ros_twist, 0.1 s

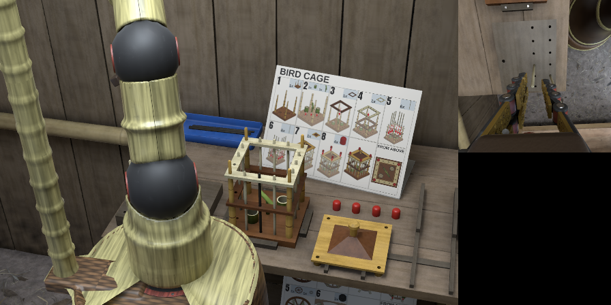R 515 198 248, 0 0 -100, -100 7 0, 24. Base. Camera -889 -359 1261, 79 20 -58, 22 -97 -4

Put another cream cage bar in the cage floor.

twist: {linear: {x: 0.012, y: 0.012, z: -0.033}, angular: {x: -0.06, y: 0.08, z: 0.00}}
gripper: {position: 0.024}
cmd_vel: {linear: {x: 0.000, y: 0.000}, angular: {z: 0.00}}
